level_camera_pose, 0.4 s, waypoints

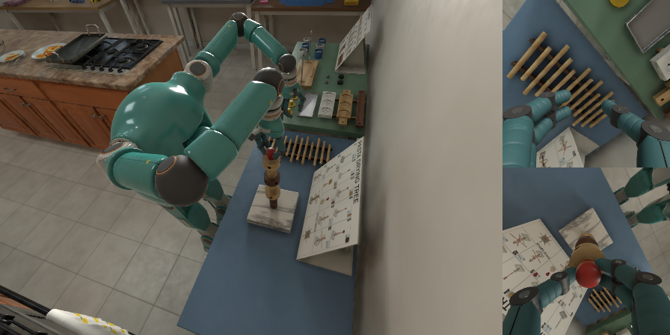R 9 539 501, 0 100 1, -66 -1 75, 22, tips 0 -19 145, 12 19 146, -12 21 146. L 135 712 912, 16 99 -6, 89 -12 44, 38, tips 0 28 146, 12 -27 147, -12 -27 147. Base. Camera 902, -8 77 63, 100 10 0
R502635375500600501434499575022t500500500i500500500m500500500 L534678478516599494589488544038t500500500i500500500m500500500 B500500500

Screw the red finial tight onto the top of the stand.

R502635376500600501514499599007t500524489i500482493m500480492 Lm500501500
